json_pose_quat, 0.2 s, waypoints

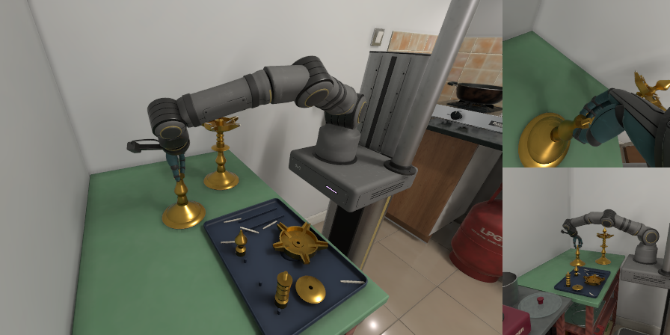R 572 -83 144, 1 -1 -100, -35 -94 0, 22, tips 12 22 104, 18 57 105, 3 57 105. Base. Camera 664 483 467, -44 -76 -48, -88 48 4
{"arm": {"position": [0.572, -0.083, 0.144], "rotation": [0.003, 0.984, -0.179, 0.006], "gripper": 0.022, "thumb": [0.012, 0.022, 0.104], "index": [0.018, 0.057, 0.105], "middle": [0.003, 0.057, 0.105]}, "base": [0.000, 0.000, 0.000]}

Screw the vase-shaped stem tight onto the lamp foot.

{"arm": {"position": [0.571, -0.082, 0.143], "rotation": [0.002, 0.957, -0.291, 0.000], "gripper": 0.008, "thumb": [0.014, 0.033, 0.101], "index": [0.017, 0.050, 0.103], "middle": [0.004, 0.054, 0.104]}}
